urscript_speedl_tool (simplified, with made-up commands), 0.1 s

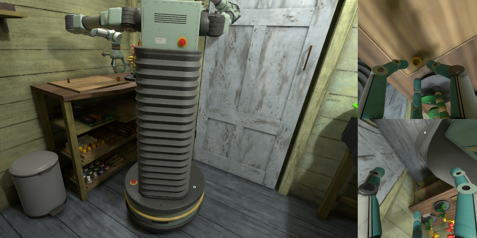R 107 -54 1252, 0 100 0, -100 0 4, 142, tips 0 -82 147, 71 41 147, -71 41 147. L -444 231 1412, 0 100 0, -82 0 57, 46, tips 0 31 147, 26 -15 146, -27 -16 146. Base. Camera 1117, 2 39 92, 100 -6 0

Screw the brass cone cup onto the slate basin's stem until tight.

right: speedl(in_tool([0.000, 0.000, 0.000, 0.00, 0.00, 0.00]), a=5)
right: rq_move(0)
right: set_thumb([0.000, 0.000, 0.000])
right: set_index([0.000, 0.000, 0.000])
right: set_middle([0.000, 0.000, 0.000])
left: speedl(in_tool([0.005, -0.007, 0.089, 0.00, 0.00, 0.00]), a=5)
left: rq_move(173)
left: set_thumb([0.000, 0.000, 0.000])
left: set_index([0.000, 0.000, 0.000])
left: set_middle([0.000, 0.000, 0.000])
set_base([0.000, 0.000, 0.00])
